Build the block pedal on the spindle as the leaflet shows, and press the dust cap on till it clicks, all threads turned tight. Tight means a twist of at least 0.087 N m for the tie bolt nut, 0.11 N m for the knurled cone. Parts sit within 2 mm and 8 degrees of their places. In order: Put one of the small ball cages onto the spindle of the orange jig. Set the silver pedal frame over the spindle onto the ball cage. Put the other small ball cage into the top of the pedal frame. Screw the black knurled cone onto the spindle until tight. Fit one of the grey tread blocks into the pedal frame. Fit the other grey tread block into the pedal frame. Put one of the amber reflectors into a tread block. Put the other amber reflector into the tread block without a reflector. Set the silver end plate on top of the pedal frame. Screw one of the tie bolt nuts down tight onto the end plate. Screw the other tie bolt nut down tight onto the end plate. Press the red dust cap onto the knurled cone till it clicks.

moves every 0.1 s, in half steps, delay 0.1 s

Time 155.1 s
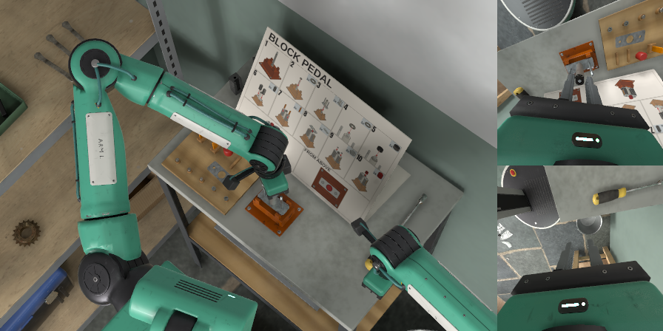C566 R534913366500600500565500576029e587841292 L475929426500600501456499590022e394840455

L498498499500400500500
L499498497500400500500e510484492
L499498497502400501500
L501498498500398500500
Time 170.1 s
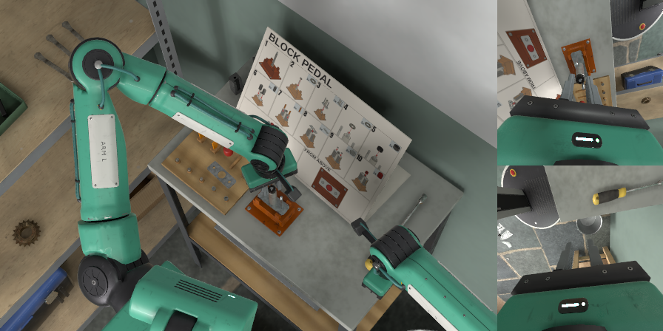C566 R534913366500600500565500576029e587841292 L475928426500600500413500451022e397830450

L498500499500396500500e505498499
L498498499500394500500e501506503
L499498497500394500500e502502501
L498500499500394500500e503504502
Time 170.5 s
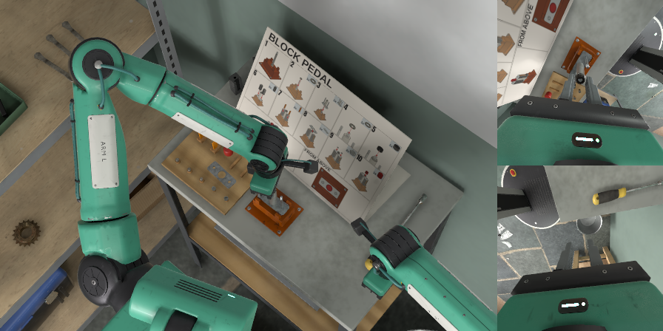C566 R534913366500600500565500576029e587841292 L475928426500600501475501403022e397831450

L498498499500394500500e502506504
L498498499500394500500
L499498497500396500500e503506502
L499498497500394500500e501510505
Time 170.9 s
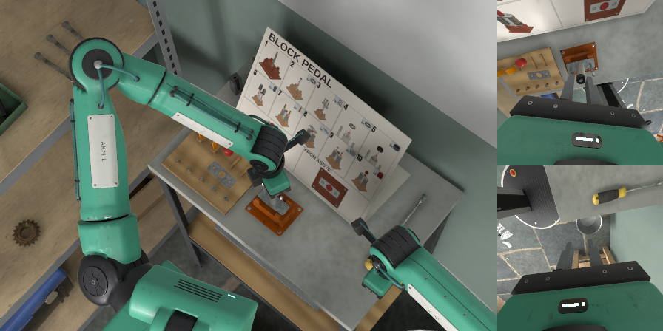C566 R534913366500600500565500576029e587841292 L475928426500600501553501415022e397830450

L498500499500394500500
L498498499500394500500e504502500
L499498497500396500500e500510504
L498498499500394500500e503500499
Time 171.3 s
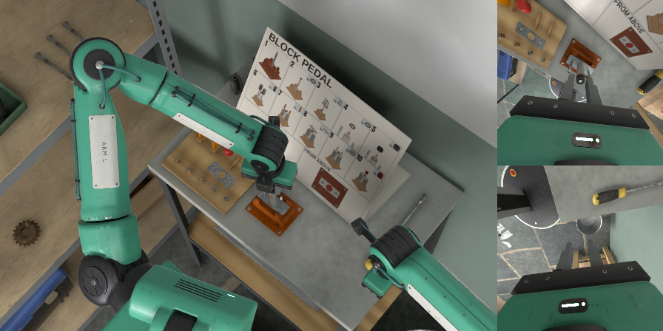C566 R534913366500600500565500576029e587841292 L476928426499600501598501479022e398830450

L498498499500402500500e500506504
L499498497501440498500
L498500499501480498500
L498498499500496500500
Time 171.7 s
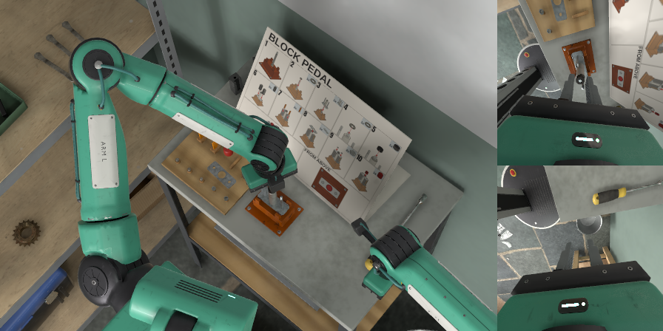C566 R534913366500600500565500576029e587841292 L476928426500600501590500543022e397831450

hold
hold
L499500497500502500478
hold
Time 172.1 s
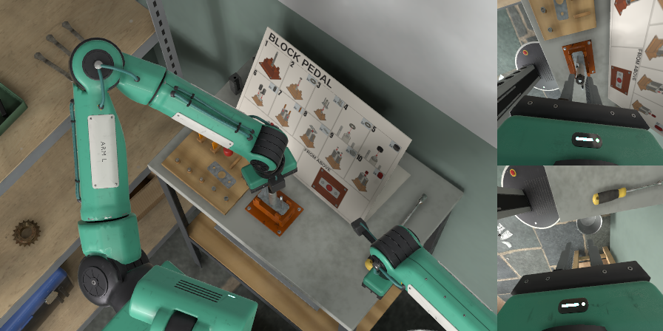C566 R534913366500600500565500576029e587841292 L475928426500600501589500545022e397830450

L498498499
hold
L498498499500506500500
L498498499500544500500e497518510
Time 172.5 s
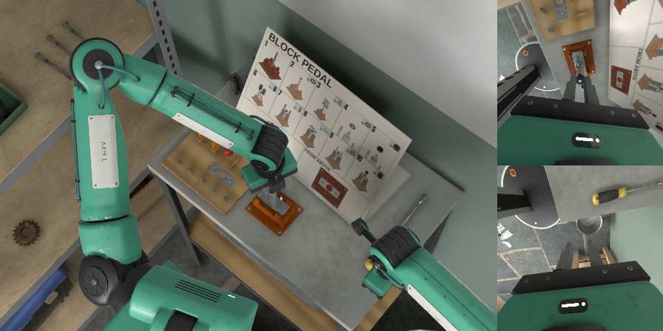C566 R534913366500600500565500576029e587841292 L476928426500600501590500544016e397831450

L498498499500584500500
L498498499500602500500
L498498499500606500500e494526513
L497498498500604500500
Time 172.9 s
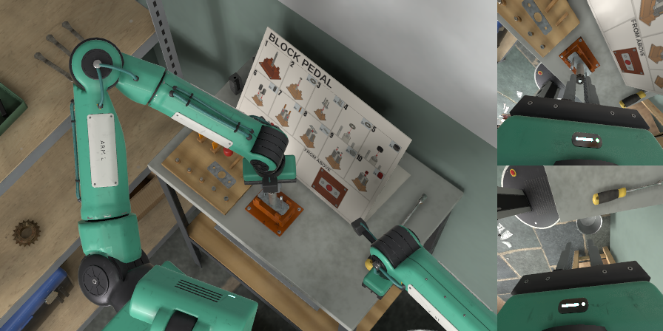C566 R534913366500600500565500576029e587841292 L476928426500600501600500493016e396834452

L497498498500606500500
L497498498500606500500e495524511
L497498498500604500500
L497498498500604500500e498522511
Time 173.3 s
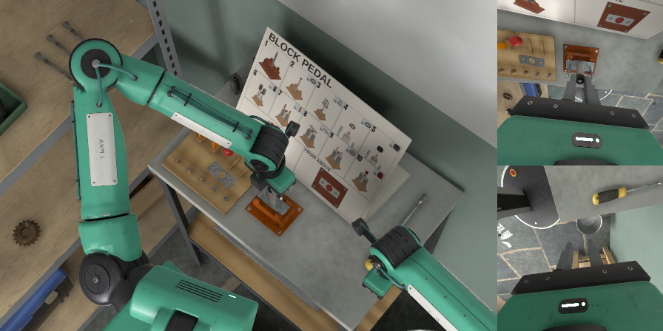C566 R535913366500600500565500576029e587841291 L476928426500600501564501423016e394839454

L497498498500606500500
L497498498500606500500e503496499
L496498500500606500500
L496498500502606501500
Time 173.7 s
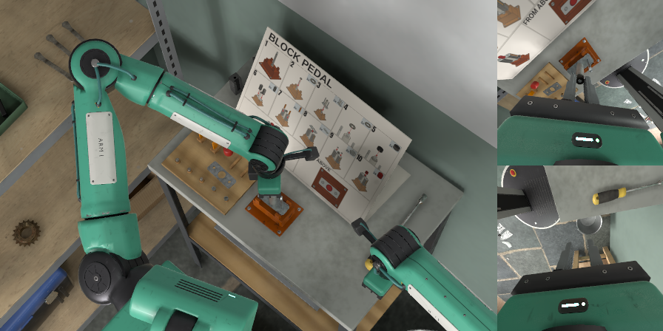C566 R534913366500600500565500576029e587841292 L476928426500600500489500401016e394841455

L496498500502604501500
L496498500500604500500e507494497
L496498500500606500500
L497498501502604501500
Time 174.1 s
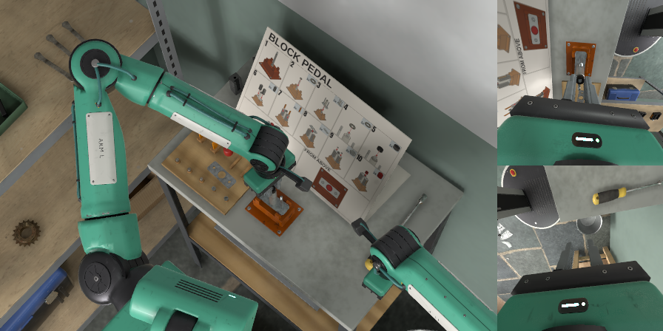C566 R534913366500600500565500576029e587841292 L476929426500600500421500439016e394842455

L497498501502604501500
L497498501500606500500e504494498
L497498501500606500500
L497498501501604498500
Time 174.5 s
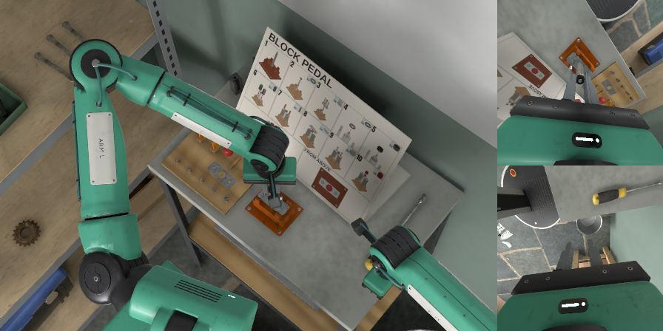C566 R534913366500600500565500576029e587841292 L476929426499600500401499515016e394842455

L497498501501606498500
L497498501500606500500e504492498
L497498501500606500500
L497498501501604498500
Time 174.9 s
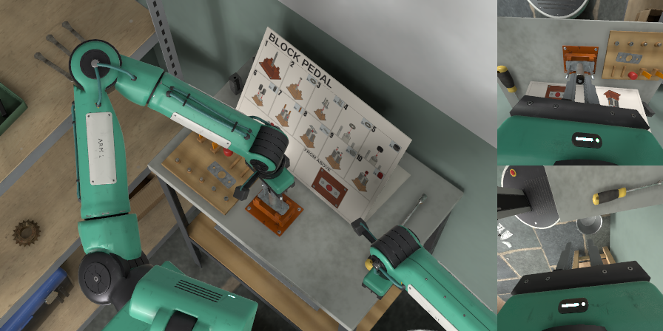C566 R534913366500600500565500576029e587841292 L476929426499600500443499582016e394842455

L498498499501598498500
L498498499500560500500
L498498499500522500500
hold
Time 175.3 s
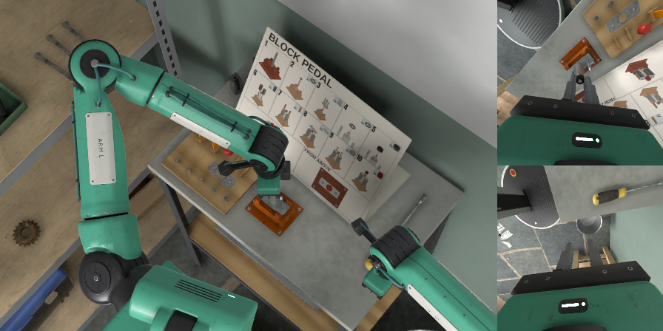C566 R534913366500600500565500576029e587841292 L476929426500600501505499600016e394843456

hold
L498498499502498501510
L498498499502498501507
L498498499500500500500
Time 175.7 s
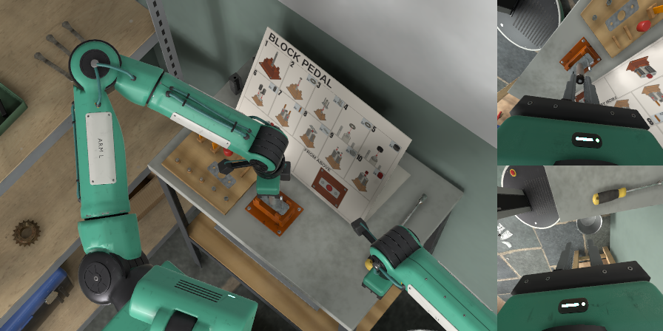C566 R534913366500600500565500576029e587841292 L476929426499600501506499600017e394843456

hold
L498500499500492500500
L498500499500456500500
L499498497500416500500e505488496
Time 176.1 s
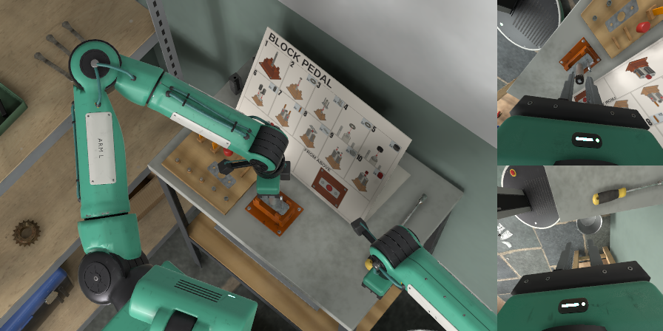C566 R534913366500600500565500576029e587841292 L475929426499600501504499600023e394843456

L499496497500398500500
L499498497500396500500e509484494
L498498499502394501500
L498498499502394501500e510484492
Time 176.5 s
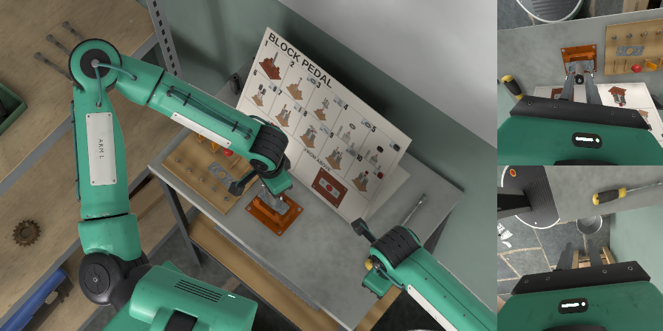C566 R534913366500600500565500576029e587841292 L475929426500600500438499578023e394839454

L501498498500394500500
L499498497500394500500
L498498499500394500500
L498498499500396500500e510480492
